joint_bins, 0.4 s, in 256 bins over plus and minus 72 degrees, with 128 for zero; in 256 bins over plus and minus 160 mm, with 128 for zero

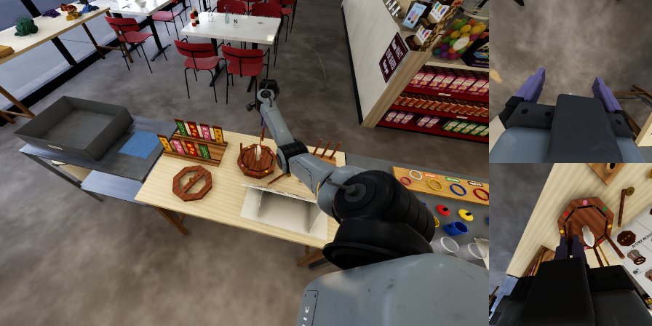R joints 31 37 38 53 28 -101 45, 388 -761 234, 0 0 -100, -84 55 0, 12. L joints -27 16 -20 135 -4 -95 29, 277 168 169, 18 0 -98, 0 -100 0, 94. Torso joints 578. Base. Head -66 55. Camera 190 -66 901, 24 -52 -82, -91 -41 0

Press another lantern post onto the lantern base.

138 119 117 119 128 137 134 0 128 128 128 128 128 128 128 255 128 128 128 128 128 128
